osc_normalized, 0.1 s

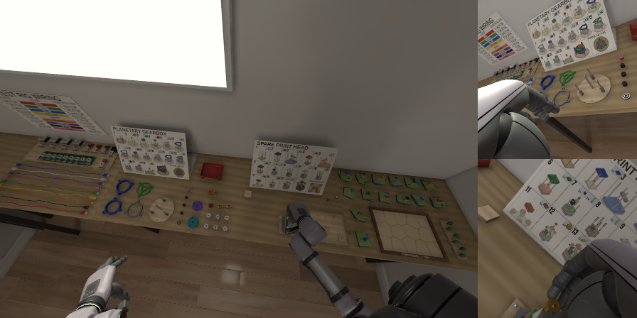R 286 -352 104, -1 0 -100, 89 -46 -1, 12, tips 15 34 124, 22 62 125, 5 60 125, -11 40 63, -27 38 57. L 369 319 271, 0 0 -100, -100 0 0, 96, tips 15 12 123, 26 -105 124, 5 -106 125, -16 -106 122, -40 -102 103. Base. Head -28 58. Camera 221 -33 961, 47 -25 -85, -47 -88 0

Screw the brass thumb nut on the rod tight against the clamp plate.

[-0.003, -0.003, 0.003, 0.004, 0.002, -0.360, 1.00, 0.000, 0.007, -0.006, 0.000, -0.006, -0.006, 0.000, 0.000, 0.000, 0.000, -0.002, -0.007, 0.000, 0.000, -0.009, 0.000, 0.000, 0.000, 0.000, 0.000, 0.000, -1.00, 0.000, 0.000, 0.000, 0.000, 0.000, 0.000, 0.000, 0.000, 0.000, 0.000, 0.000, 0.000, 0.000, 0.000, 0.000, 0.000, 0.000, 0.000, 0.000, 0.000]
